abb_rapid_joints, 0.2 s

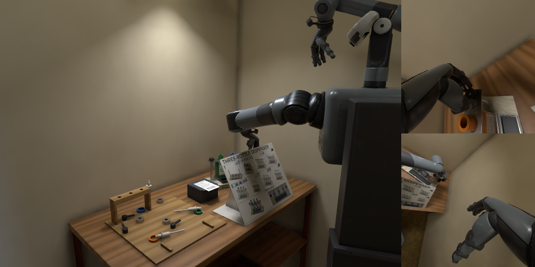R joints 143 30 -81 62 -69 104 -149, 387 117 690, -7 -39 -92, 89 39 -23, 96, tips 17 -13 122, 29 106 123, 6 107 125, -18 107 121. L joints 36 66 -40 74 85 -47 -18, 654 440 166, -1 1 -100, -92 39 2, 29, tips 16 -24 124, 26 -69 125, 6 -70 124, -14 -43 57. Torso joints 791. Base. Camera -967 267 653, 93 29 -23, 29 -96 -1
T_ROB_R: MoveAbsJ [143.1,30.4,-80.7,62.3,-68.9,104.4,-148.8], vmax, fine, tool0;
T_ROB_R: g_MoveTo 96.0;
T_ROB_R: Set_thumb [16.8,-12.8,121.9];
T_ROB_R: Set_index [29.1,106.0,123.5];
T_ROB_R: Set_middle [5.6,107.0,124.6];
T_ROB_R: Set_ring [-18.0,106.8,121.1];
T_ROB_L: MoveAbsJ [35.9,65.6,-39.8,74.1,84.6,-46.8,-17.9], vmax, fine, tool0;
T_ROB_L: g_MoveTo 28.7;
T_ROB_L: Set_thumb [16.4,-24.1,123.8];
T_ROB_L: Set_index [25.5,-69.2,124.6];
T_ROB_L: Set_middle [5.6,-69.6,124.2];
T_ROB_L: Set_ring [-13.6,-43.2,56.7];
Set_torso [790.7];
Set_base [0.0,0.0,0.0];

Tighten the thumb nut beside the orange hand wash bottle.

T_ROB_R: MoveAbsJ [143.0,30.4,-80.7,62.4,-68.9,104.4,-148.9], vmax, fine, tool0;
T_ROB_R: Set_thumb [16.8,-12.7,121.9];
T_ROB_R: Set_index [29.1,105.9,123.5];
T_ROB_L: MoveAbsJ [31.5,66.0,-40.0,81.4,63.2,-44.0,14.6], vmax, fine, tool0;
T_ROB_L: g_MoveTo 31.5;
T_ROB_L: Set_thumb [16.5,-22.1,123.0];
T_ROB_L: Set_index [25.4,-70.4,124.6];
T_ROB_L: Set_middle [5.6,-69.2,124.3];
T_ROB_L: Set_ring [-13.5,-43.3,56.7];
Set_base [-0.1,0.0,0.0];
